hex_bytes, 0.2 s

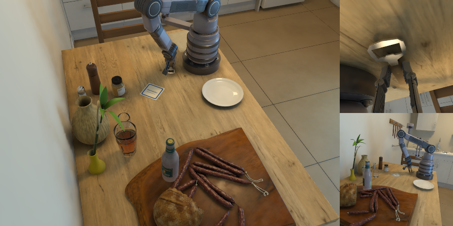R 6 1002 1229, 3 86 52, -100 1 4, 20. Camera 1033, 0 75 66, 100 0 0

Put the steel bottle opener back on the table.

806803883800800800FFF
